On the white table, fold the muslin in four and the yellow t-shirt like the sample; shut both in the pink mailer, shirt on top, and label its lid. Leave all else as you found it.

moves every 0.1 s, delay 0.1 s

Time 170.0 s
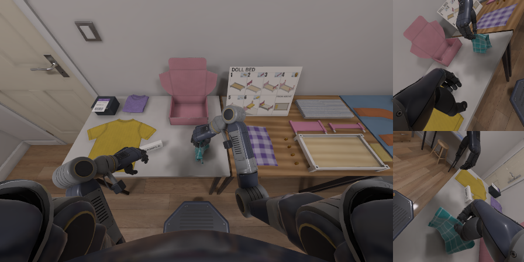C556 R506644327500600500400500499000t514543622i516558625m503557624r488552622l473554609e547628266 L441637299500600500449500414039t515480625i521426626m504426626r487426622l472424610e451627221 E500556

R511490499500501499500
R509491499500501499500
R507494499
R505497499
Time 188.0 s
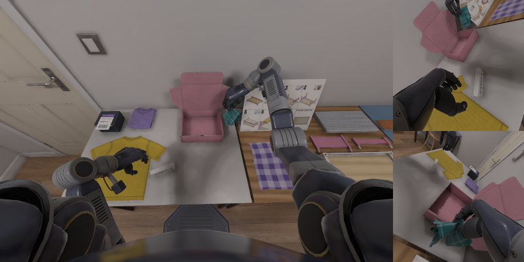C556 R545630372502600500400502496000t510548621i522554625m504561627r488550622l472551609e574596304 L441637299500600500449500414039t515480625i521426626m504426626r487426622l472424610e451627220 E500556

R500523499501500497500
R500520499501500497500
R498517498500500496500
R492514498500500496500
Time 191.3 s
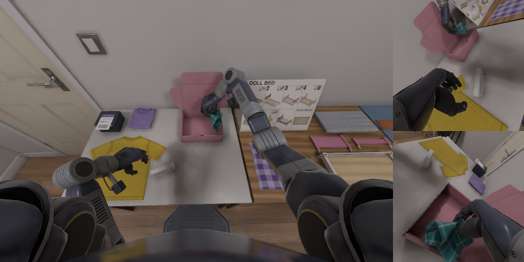C556 R518639372511599501401511496000t510548621i522554625m504561627r488550622l472551609e561599305 L441637299500600500449500414039t515480625i521426626m504426626r487426622l472424610e451627220 E500556

R493467492500500505500m500490496
R493471490500500505500
R492479488499500504500e503501499
R491487487499500503500t507509497
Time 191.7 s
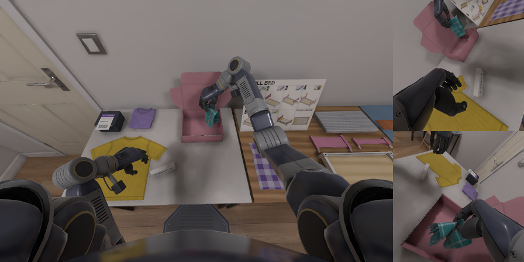C556 R515625369503600501400503496000t510548621i522554625m503561627r488550622l472551609e562598306 L441637299500600500449500414039t515480625i521426626m504426626r487426622l472424610e451627220 E500556

R490493484
R489496479
R487498475
R487499472
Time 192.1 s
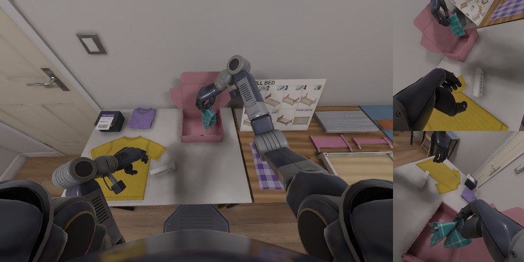C556 R510621362501600500400501496000t510547621i522554625m503561627r488550622l472551609e562602303 L441637299500600500449500414039t515480625i521426626m504426626r487426622l472424610e451627220 E500556

R486499469
R486499469
R487499470
R488499470
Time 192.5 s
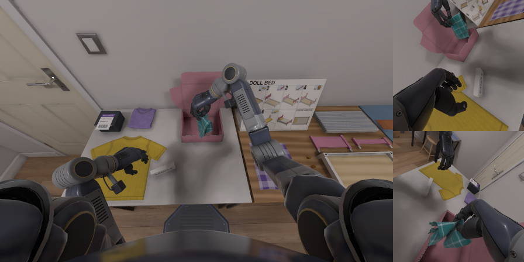C556 R504621350501600501400501496000t510547621i522554625m503561627r488550622l472551609e561609297 L441637299500600500449500414039t515480625i521426626m504426626r487426622l472424610e451627221 E500556

R488501470
R488503470
R487506468
R487509467
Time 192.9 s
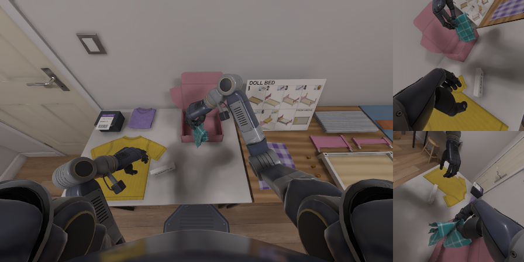C556 R499622337501600500400501496000t510547621i522554625m503561627r488550622l472551609e560614291 L441637299500600500449500414039t515480625i521426626m504426626r487426622l472424610e451627221 E500556

R489512470
R490513475
R492515483
R494517490
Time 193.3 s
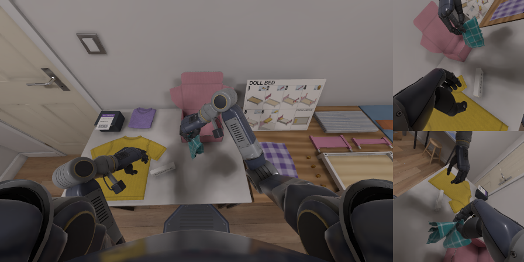C556 R494627325501600500400501496000t510547621i522554625m503561627r488550622l472551609e558621283 L441637299500600500449500414039t515480625i521426626m504426626r487426622l472424610e451627221 E500556

R496519495
R497521498
R498520499
R499516499
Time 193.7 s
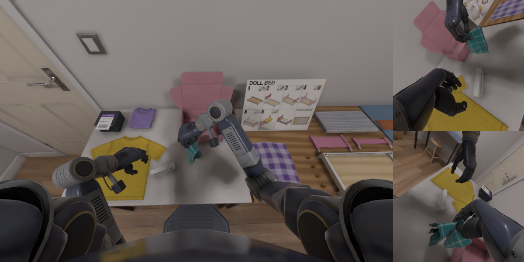C556 R491635322501600500400501496000t510547621i522554625m503561627r488550622l472551609e558624277 L441637299500600500449500414039t515480625i521426626m504426626r487426622l472424610e451627221 E500556

R500511499
R501507500
R501504500
hold
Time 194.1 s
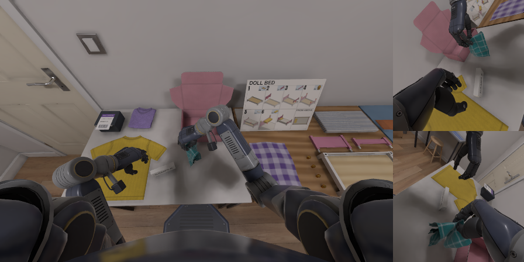C556 R491641322501600500400501496000t510548621i522554625m503561627r488550622l472551609e558625274 L441637299500600500449500414039t515480625i521426626m504426626r487426622l472424610e451627221 E500556

hold
hold
hold
hold
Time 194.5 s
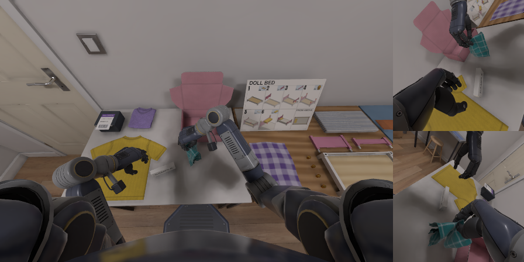C556 R491641323501600500400501496000t510548621i522554625m503561627r488550622l472551609e558625274 L441637299500600500449500414039t515480625i521426626m504426626r487426622l472424610e451627221 E500556

hold
R500500499t506505498i498493497m501491496
R500501499t506502500i498495498m501492497
R500502499t506500500i499496498
R501502499t506499501i499496499m501493497
R501502499t506499501i500497499
R500502499
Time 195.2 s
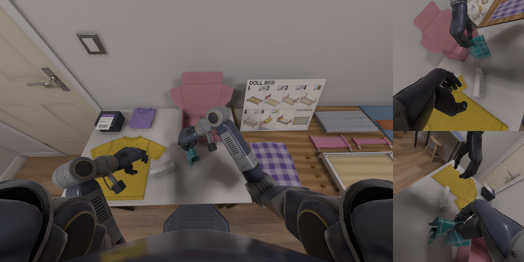C556 R491642323501600500400501496000t510544622i521554625m504558627r488550622l472551609e558625273 L441637299500600500449500414039t515480625i521426626m504426626r487426622l472424610e451627221 E500556

R500502499t504501500i500498499m500497499
R500502499
hold
R501501499t502502500
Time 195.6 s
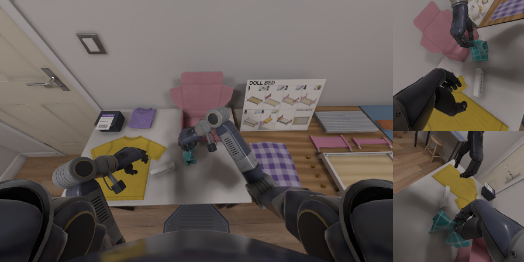C556 R491643323501600500400501496000t513541624i522554625m504556625r488550622l472551609e558625273 L441637299500600500449500414039t515480625i521426626m504426626r487426622l472424610e451627221 E500556

R501501499
Rt502502500
Rr500499500
hold
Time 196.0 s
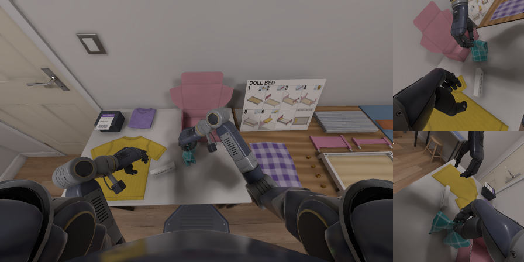C556 R491644323501600500400501496000t514541624i521554625m504555625r488550622l472551609e558626272 L441637299500600500449500414039t515480625i521426626m504426626r487426622l472424610e451627221 E500556

Rl500499500
hold
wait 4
R500497499
R501494499t502503499i499497499
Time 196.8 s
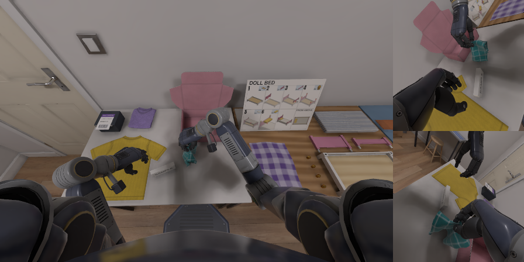C556 R491644323501600500400501496000t514541624i521554625m504555625r488549622l472550609e558626272 L441637299500600500449500414039t515480625i521426626m504426626r487426622l472424610e451627221 E500556

R502490499t502504499m500498499
R503486500
R504481502500499501500
R504477503
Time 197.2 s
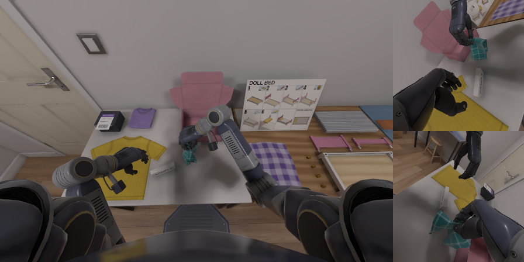C556 R492640323501600500400501496000t514541624i521554625m504555625r488549622l472550609e558625274 L441637299500600500449500414039t515480625i521426626m504426626r487426622l472424610e451627221 E500556

R506476504500499500500
R507477506500498500500
R508480508e505490516
R508485509500499500500e506491514
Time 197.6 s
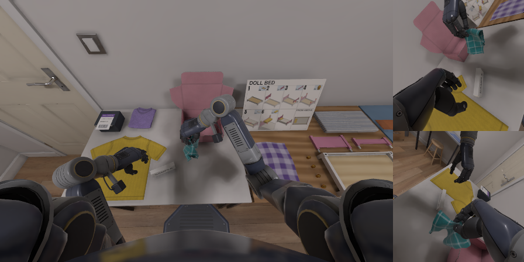C556 R494630325500600500400500494000t514541624i521555625m504555625r488549622l472550609e558622281 L441637299500600500449500414039t515480625i521426626m504426626r487426622l472424610e451627221 E500556

R509489510
R511492513500499500500
R512494517500499500500
R512495519500499500500
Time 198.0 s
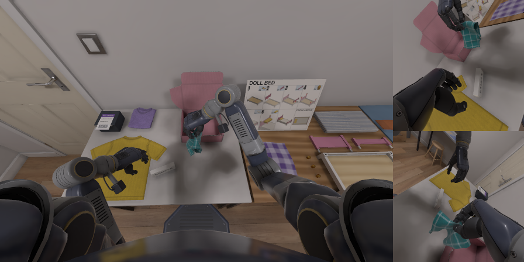C556 R498625330500600500400500493000t514541624i521555625m504555625r488549622l472550609e560618286 L441637299500600500449500414039t515480625i521426626m504426626r487426622l472424610e451627221 E500556

R513495522500499500500
R514496524
R514497524501499500500
R513497524501499500500
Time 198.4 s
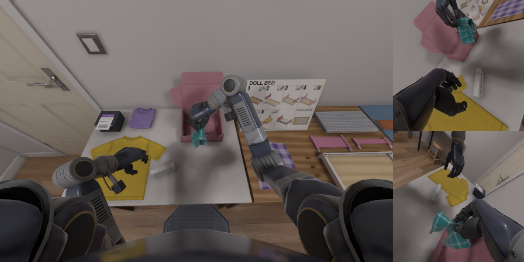C556 R504623340500600500400500491000t514541624i521555625m504555625r488549622l472550609e562614292 L441637299500600500449500414039t515480625i521426626m504426626r487426622l472424610e451627221 E500556

R512497524
R511499524500499500500
R511500525
R510501526501499500500
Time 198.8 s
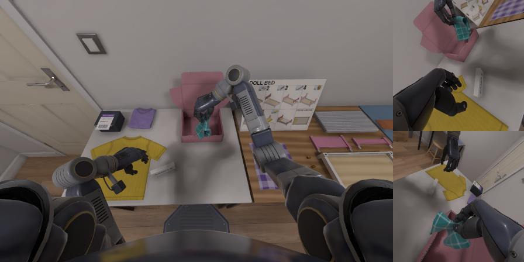C556 R509622351500600500401500490000t514541624i521555625m504555625r488549622l472550609e563608298 L441637299500600500449500414039t515480625i521426626m504426626r487426622l472424610e451627220 E500556

R510502527
R509504526
R509505523500499500500
R508505520
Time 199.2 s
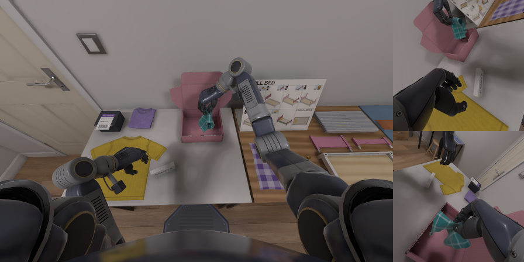C556 R513624363500600500401500489000t514541624i521555625m504555625r488549622l472550609e563601303 L441637299500600500449500414039t515480625i521426626m504426626r487426622l472424610e451627220 E500556

R506507514
R505511508
R505518505
R504525503
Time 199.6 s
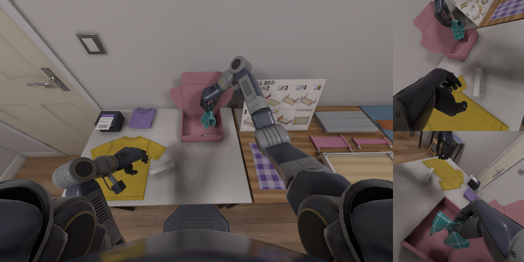C556 R516627370500600500401500488000t514541624i521555625m504555625r488549622l472550609e562597307 L441637299500600500449500414039t515480625i521426626m504426626r487426622l472424610e451627220 E500556

R504526502
R506523501
R510517500
R514512500
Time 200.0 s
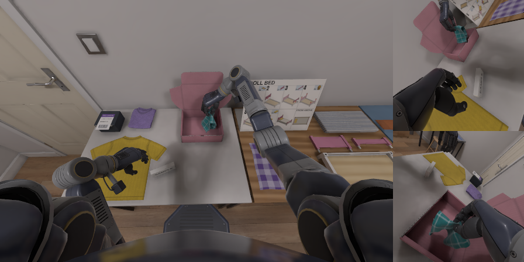C556 R518638371500600500401500488000t514541624i521555625m504555625r488549622l472550609e562598306 L441637299500600500449500414039t515480625i521426626m504426626r487426622l472424610e451627220 E500556

R515507500
R514504499
R511502499
R507501499
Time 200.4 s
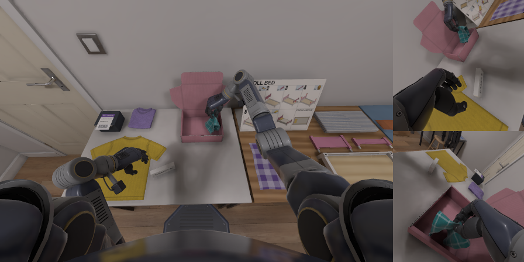C556 R524642372500600500401500488000t514541624i521555625m504555625r488549622l472550609e564599305 L441637299500600500449500414039t515480625i521426626m504426626r487426622l472424610e451627220 E500556

hold
hold
hold
hold
hold
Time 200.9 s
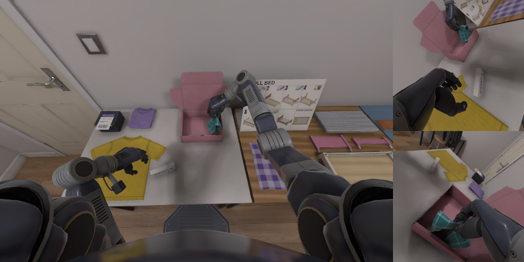C556 R526643372500600500401500488000t514541624i521555625m504555625r488549622l472550609e565599304 L441637299500600500449500414039t515480625i521426626m504426626r487426622l472424610e451627220 E500556

R500500499
R499502499
R498505499500500499500
R496507500500500498500
R495509500501499498500
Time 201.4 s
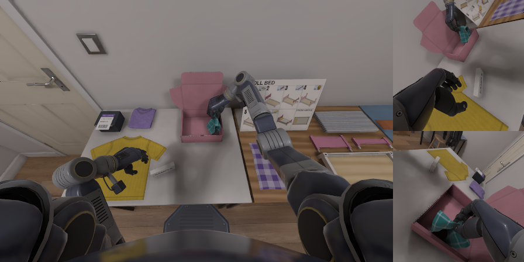C556 R525644372501600500401501488000t514541624i521555625m504555625r488549622l472550609e564600304 L441637299500600500449500414039t515480625i521426626m504426626r487426622l472424610e451627220 E500556

R494510500501499498500
R492510499500500497500
R491509499
R490508499501500498500
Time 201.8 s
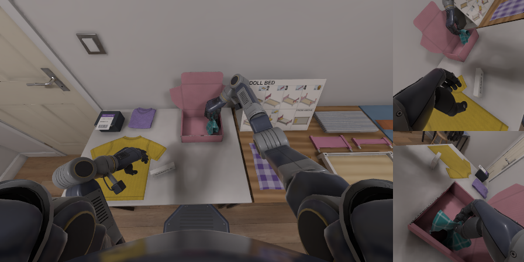C556 R522649372504600500401504487000t514541624i521555625m504555625r488549622l472550609e562599305 L441637299500600500449500414039t515480625i521426626m504426626r487426622l472424610e451627220 E500556

R489508499501500498500
R488508499501500498500
R488508499500500498500
R488508499500500498500
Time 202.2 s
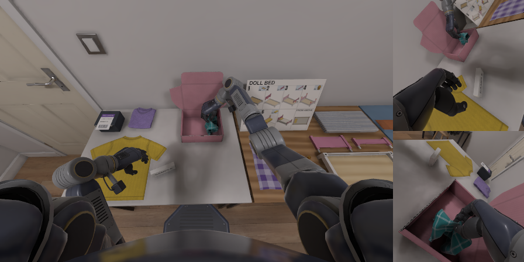C556 R518653372507600501401507487000t514541624i521555625m504555625r488549622l472550609e559599305 L441637299500600500449500414039t515480625i521426626m504426626r487426622l472424610e451627220 E500556

R488507499501500498500
R487507499501500498500
R488508499500500498500
R488507499500500498500
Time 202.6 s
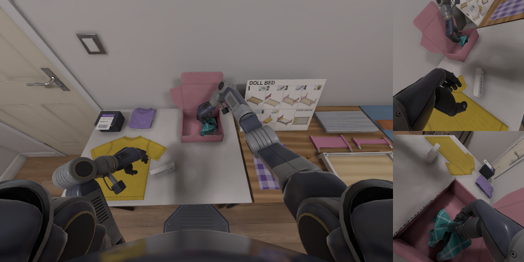C556 R512657372511599501401511487000t514541624i521555625m504555625r488549622l472550609e555599306 L441637299500600500449500414039t515480625i521426626m504426626r487426622l472424610e451627220 E500556

R488507499501501498500
R488507498
R488507499500501499500
R488507499500501499500
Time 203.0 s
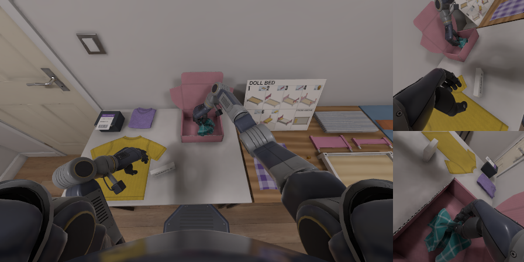C556 R507660372513599501402513488000t514541624i521555625m504555625r488549622l472550609e551598307 L441637299500600500449500414039t515480625i521426626m504426626r487426622l472424610e451627220 E500556

R488507499501502499500
R488507499501502499500
R489507499
R489506499501501499500
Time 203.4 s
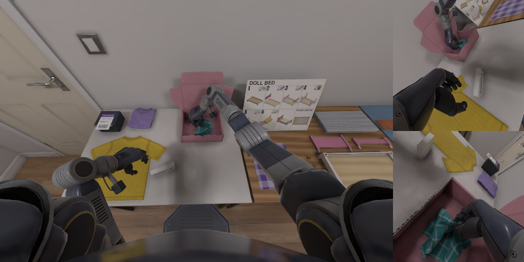C556 R501664373515599501402515490000t514541624i521555625m504555625r488549622l472550609e546596307 L441637299500600500449500414039t515480625i521426626m504426626r487426622l472424610e451627220 E500556

R489506498
R491505499500501499500
R492503499500501499500
R495502499
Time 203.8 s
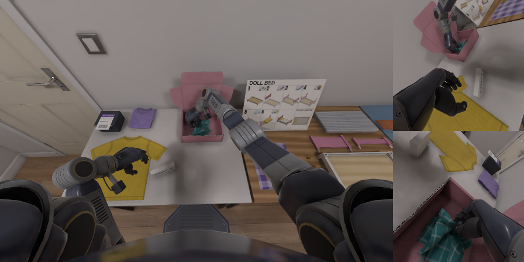C556 R497666373517599501402517492000t514541624i521555625m504555625r488549622l472550609e541594308 L441637299500600500449500414039t515480625i521426626m504426626r487426622l472424610e451627220 E500556

R497501499
hold
hold
hold
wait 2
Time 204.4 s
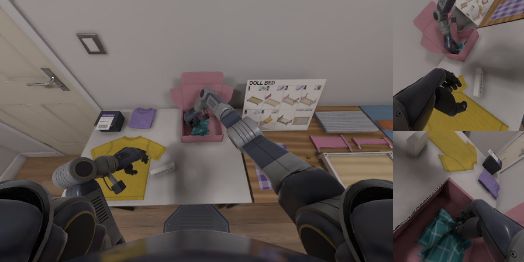C556 R496667373517599501402517492000t514541624i521555626m504555625r488549622l472550609e539592309 L441637299500600500449500414039t515480625i521426626m504426626r487426622l472424610e451627220 E500556

R501499498
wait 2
R501499498t502503499i500497499m500499500r500501500l500501500
Rt501500500i500499500m500501500r500504500l500504500
Rt501496500i500502500m500502500r500508500l500506500
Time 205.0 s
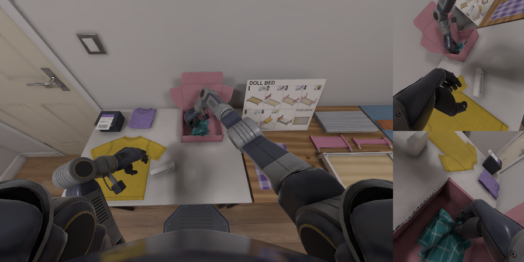C556 R496667373517599501402517492000t514541624i521555626m504555625r488549622l472551609e539592309 L441637299500600500449500414039t515480625i521426626m504426626r487426622l472424610e451627220 E500556

Rt501495500i500503500r500508500l500507500
Rm500502500l500506500
hold
Rt500497500i500503500m500503500r500503500l500505500
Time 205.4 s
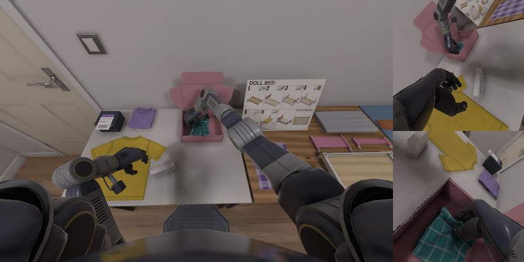C556 R496667373517599501402517492005t515537624i521557626m504557625r488557622l472558609e540593309 L441637299500600500449500414039t515480625i521426626m504426626r487426622l472424610e451627220 E500556

R501499498r500503500
R502500498t500495500i500505500m500505500r500505500l500505500
Ri500504500
R502500499t500494500i500506500m500506500r500506500l500505500
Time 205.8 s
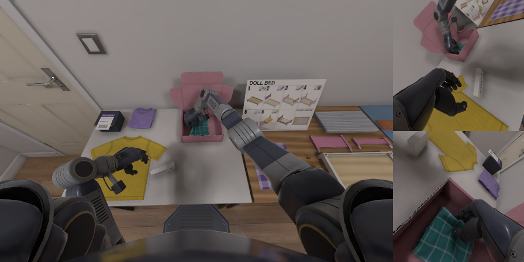C556 R496667372517599501402517492012t515533624i521560625m504561625r488561622l472563609e540593309 L441637299500600500449500414039t515480625i521426626m504426626r487426622l472424610e451627220 E500556

R502500499
R502500499
hold
R501500498
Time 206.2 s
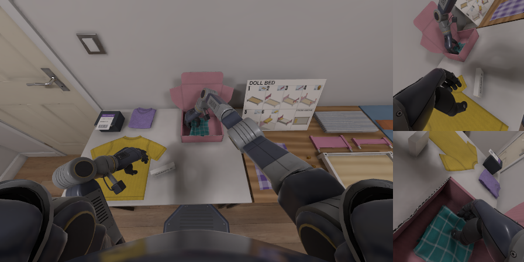C556 R497668373517599501402517492023t515528624i521566625m504566625r488567622l472568609e540593309 L441637299500600500449500414039t515480625i521426626m504426626r487426622l472424610e451627220 E500556

hold
hold
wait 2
R501499499500501501500t500499500l500501500
R501499499500501502500t500497500i500502500m500502500r500502500l500503500
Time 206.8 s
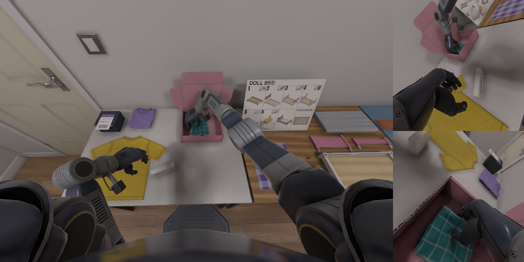C556 R497668372517599501402517492024t515528624i521566626m504566625r488567622l472568609e540593309 L441637299500600500449500414039t515480625i521426626m504426626r487426622l472424610e451627220 E500556

R500498498500501504500
R500497498500501506500t501496500i500504500m500504500r500504500l500504500
R500497498500502507500
R499496499500503509500t500496500i500504500m501504500r500504500l500504500
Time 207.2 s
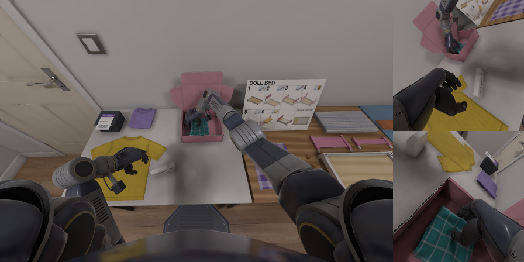C556 R496668372511599501401511494029t515525624i521569626m503569625r488569622l472572609e542595308 L441637299500600500449500414039t515480625i521426626m504426626r487426622l472424610e451627220 E500556

R499490499499503511500t500495500i500505500m501505500r500505500l500505500
R499482498499504511500t500496500
R500476498500505507500t500497500i500503500m500503500e518513492
R502472497500504503500r500501500l501502500
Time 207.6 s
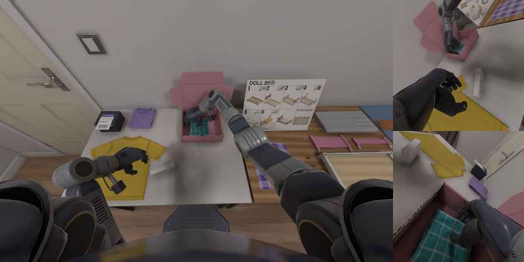C556 R495663372496600500400496499040t515519624i521574626m504574625r488575622l472577609e547600305 L441637299500600500449500414039t515480625i521426626m504426626r487426622l472424610e451627220 E500556

R503471495500504502500r500501500
R504472495500504501500t500499500i500501500m500501500l500501500
R504473494500504500500
R505475493500505499500
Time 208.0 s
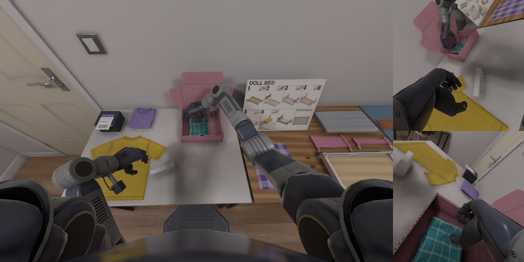C556 R496651371493600501400493505043t515518624i521576626m504576625r488576622l473579609e553604302 L441637299500600500449500414039t515480625i521426626m504426626r487426622l472424610e451627220 E500556

R507478491499506499500
R509480489499507500500
R511480487500508500500
R513480484500508499500
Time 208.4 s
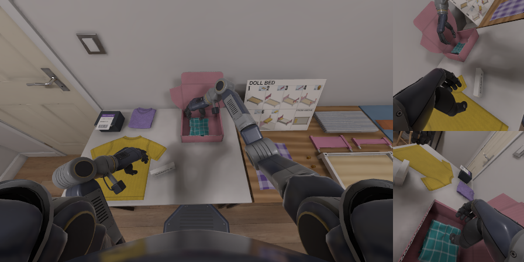C556 R499641368494600501401494514044t515518624i521576626m504577625r488576622l472579609e557608298 L441637299500600500449500414039t515480625i521426626m504426626r487426622l472424610e451627220 E500556

R515481482499507499500
R517482481499507499500
R518483480500508499500
R518485478500508499500
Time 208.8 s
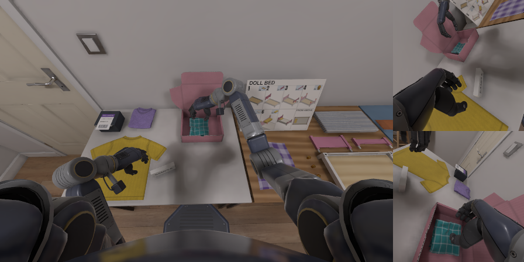C556 R505633361495600501404495526044t515518624i521576626m504577625r488576622l472579609e562613292 L441637299500600500449500414039t515480625i521426626m504426626r487426622l472424610e451627220 E500556

R518488477499508499500
R517491478499508499500
R516494478499507499500
R515496478499507499500
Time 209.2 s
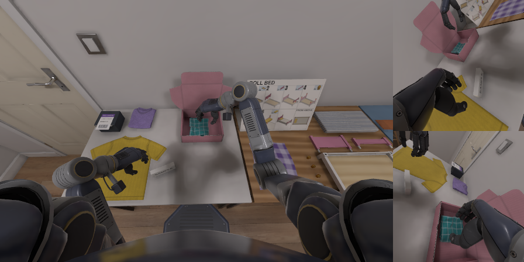C556 R513628351496600502408496538044t515518624i521576626m504577625r488576622l472579609e564619284 L441637299500600500449500414039t515480625i521426626m504426626r487426622l472424610e451627221 E500556

R514498478500508499500
R513499478500509499500
R512500477499509499500
R513500477499508499500
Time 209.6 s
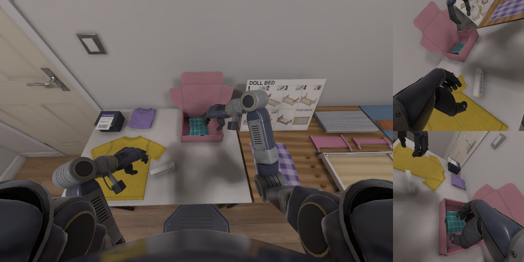C556 R519627342498600502413497549044t515518624i521576626m504577625r488576622l472579609e564624275 L441637299500600500449500414039t515480625i521426626m504426626r487426622l472424610e451627221 E500556

R513500476499508500500
R512500475499509500500
R512499475499509499500
R512499474499508499500
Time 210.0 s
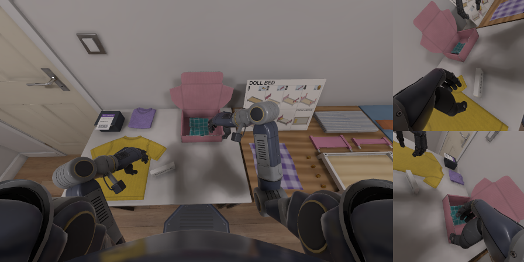C556 R525627332498600501420498560044t515518624i521576626m504577625r488576622l472579609e562628264 L441637299500600500449500414039t515480625i521426626m504426626r487426622l472424610e451627221 E500556

R512500474500508499500
R511500475500508499500
R509500477499507499500
R508500480499506499500
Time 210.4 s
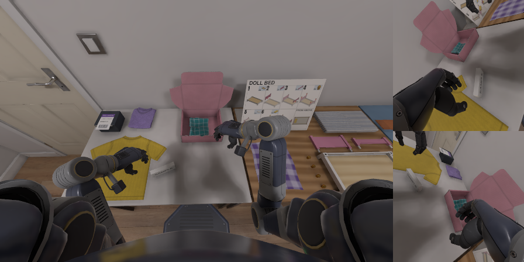C556 R530627321499600501429499570044t515518624i521576626m504577625r488576622l472579609e558631252 L441637300500600500449500414039t515480625i521426626m504426626r487426622l472424610e451627221 E500556

R507500484499505499500
R505499487500504500500
R503499490500503500500
R502500493
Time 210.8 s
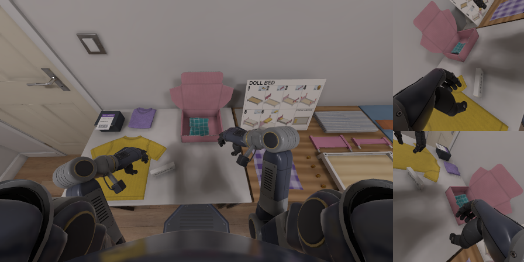C556 R533627314500600501435500576044t515518624i521576626m504577625r488576622l472579609e554631244 L441637300500600500449500414039t515480625i521426626m504426626r487426622l472424610e451627221 E500556

hold
hold
hold
hold
hold
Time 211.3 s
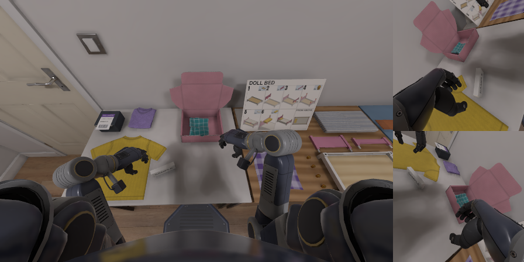C556 R533627312500600500436500576044t515518624i521576626m504577625r488576622l472579609e554631243 L441637300500600500449500414039t515480625i521426626m504426626r487426622l472424610e451627221 E500556

hold
R500500500
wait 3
B499502500
B498509500
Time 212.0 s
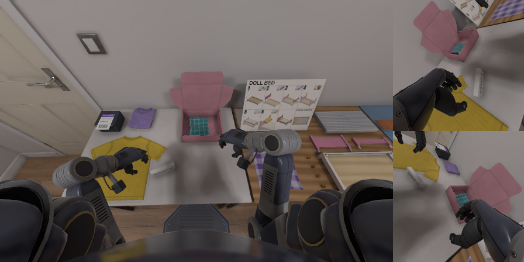C556 R533627313500600500435500576044t515518624i521576626m504577625r488576622l472579609e554631243 L441637300500600500449500414039t515480625i521426626m504426626r487426622l472424610e451627221 E500556

B495518500
B493528501
B490536501
B488544501
